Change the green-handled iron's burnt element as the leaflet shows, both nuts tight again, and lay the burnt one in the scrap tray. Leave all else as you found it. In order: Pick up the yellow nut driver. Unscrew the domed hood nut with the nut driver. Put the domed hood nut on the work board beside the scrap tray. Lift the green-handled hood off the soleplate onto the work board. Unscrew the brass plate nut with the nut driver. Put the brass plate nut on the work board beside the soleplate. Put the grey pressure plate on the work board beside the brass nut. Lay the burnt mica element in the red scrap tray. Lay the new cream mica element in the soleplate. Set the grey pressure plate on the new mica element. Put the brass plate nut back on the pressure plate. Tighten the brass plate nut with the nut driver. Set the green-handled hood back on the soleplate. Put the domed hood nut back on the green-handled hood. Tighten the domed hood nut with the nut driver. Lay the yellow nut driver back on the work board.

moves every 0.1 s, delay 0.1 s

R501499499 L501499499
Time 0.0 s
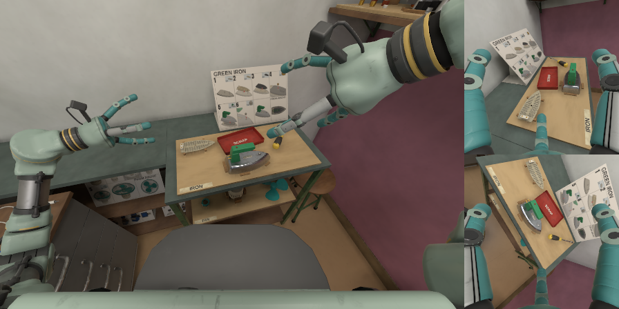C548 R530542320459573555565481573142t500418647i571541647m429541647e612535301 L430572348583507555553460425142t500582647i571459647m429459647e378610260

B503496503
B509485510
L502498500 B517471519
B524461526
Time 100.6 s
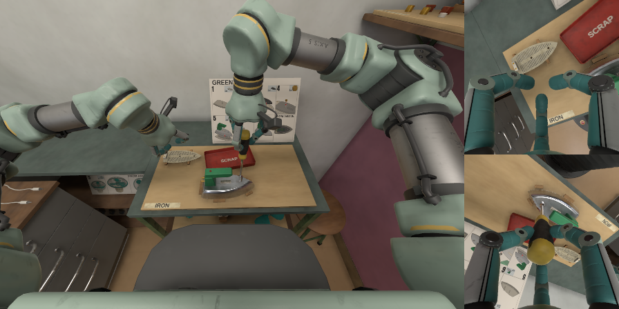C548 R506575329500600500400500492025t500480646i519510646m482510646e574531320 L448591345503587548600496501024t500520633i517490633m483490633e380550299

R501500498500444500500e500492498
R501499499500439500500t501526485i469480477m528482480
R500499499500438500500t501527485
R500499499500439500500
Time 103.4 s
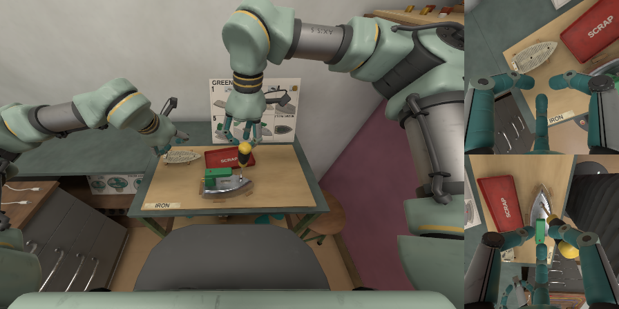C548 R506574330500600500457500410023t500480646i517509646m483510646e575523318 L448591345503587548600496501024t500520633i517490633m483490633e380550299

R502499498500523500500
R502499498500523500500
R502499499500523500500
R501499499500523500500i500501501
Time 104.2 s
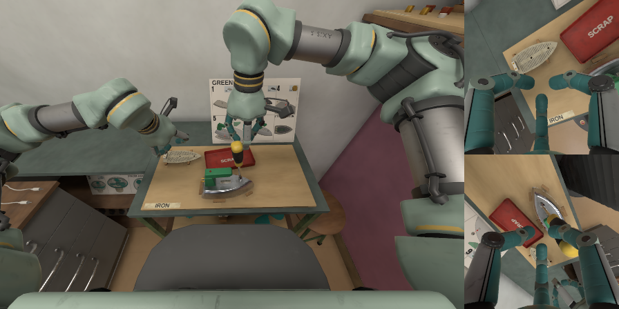C548 R506574330500600500413500450023t500480646i517509647m483510646e575526319 L448591345503587548600496501024t500520633i517490633m483490633e380550299

R501499499500523500500
R501499499500523500500
R501499499500523501500
R501499498500523501500
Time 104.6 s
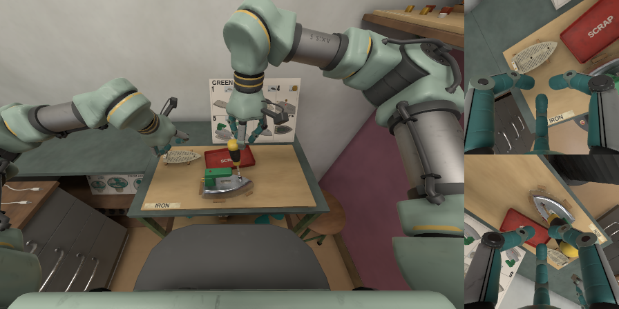C548 R506574329500600500402500478023t500480646i517510647m483510646e574529319 L448591345503587548600496501024t500520633i517490633m483490633e380550299

R502499498500521500500i501502500
R501499498500513500500
R501499499
R501499499500501500500
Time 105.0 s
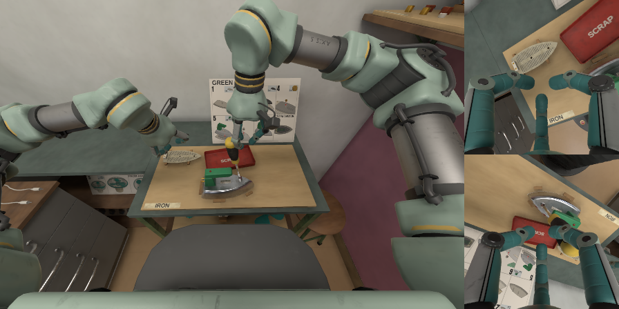C548 R507574329500600500400500504023t500480646i517510647m483510646e574530320 L448591345503587548600496501024t500520633i517490633m483490633e380550299

hold
hold
R500499498501488500500t500493500i506504500m494503500
R500499498501475500500t500495500i505503500m496502500
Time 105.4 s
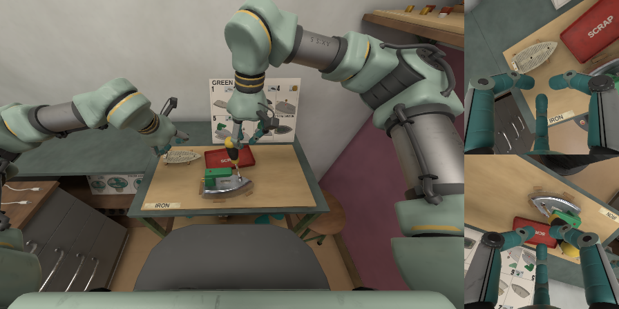C548 R507574329500600500400500504024t500480646i517511647m483510646e574530320 L448591345503587548600496501024t500520633i517490633m483490633e380550299

R501498499501467500500t500488500i513507500m489506500
R501498499500467500500t500496500i508504500m496502500
R501499499500477500500t500490500i510505500m491506500
Rt500491500i507504500m491505500
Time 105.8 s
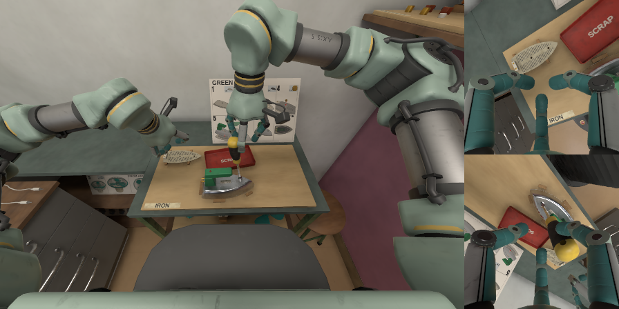C548 R507574329500600500406500466045t500470646i528516647m475514646e575528319 L448591345503587548600496501024t500520633i517490633m483490633e380550299

Ri505503500m492505500
hold
hold
R500499498
R495501496502500497500
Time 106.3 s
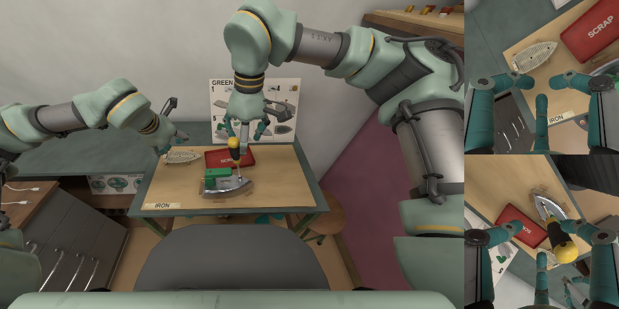C548 R507574329500600500408500461061t500461646i534520647m466519646e575527319 L448591345503587548600496501024t500520633i517490633m483490633e380550299

R489504493504500494500
R484506491505500491500
R482506490506500491500
R483506490505500491500
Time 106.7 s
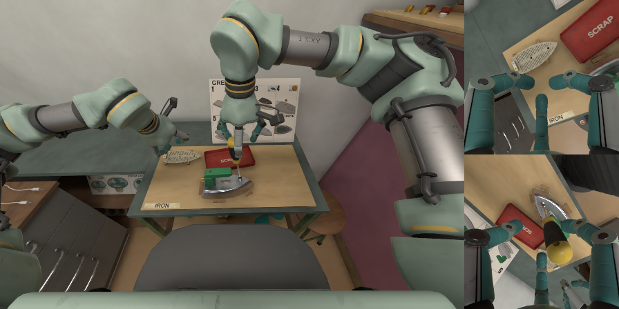C548 R503575328506600504408507461062t500461646i534520647m466520646e568525320 L448591345503587548600496501024t500520633i517490633m483490633e379550299

R486505492505500493500t500504500i496498500m503498500
R492503495503500495500t500512500i490494500m510494500
Ri490494500m510494500
Rt500503499i495497499m504497499
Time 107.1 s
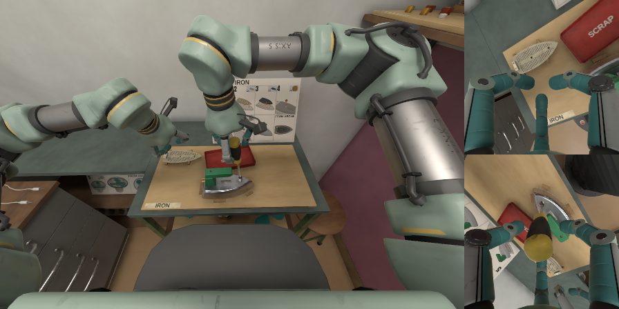C548 R498578326516598510410519462054t500466646i530518647m469518647e559523320 L448591345503587548600496501024t500520633i517490633m483490633e380550299

Rt500514495i482489492m518490492
Rt500503500i496497499m504498499
Rt500514495i484491493m516491493
Rt500522490i476484485m521488488
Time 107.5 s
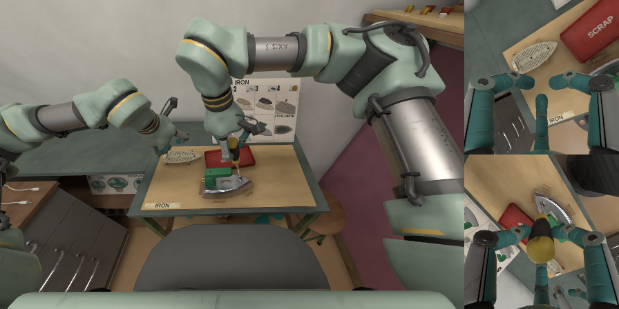C548 R498578326517598510410519462029t500475645i519513644m483510643e558522320 L448591345503587548600496501024t500520633i517490633m483490633e380550299

Rt500520491i478484486m519489489
Rt500514494i485486491m510494495
Rt500507497i493490496m502499500
Rt500503499i499493499m497502502
Rt500502499i501494499m495503502
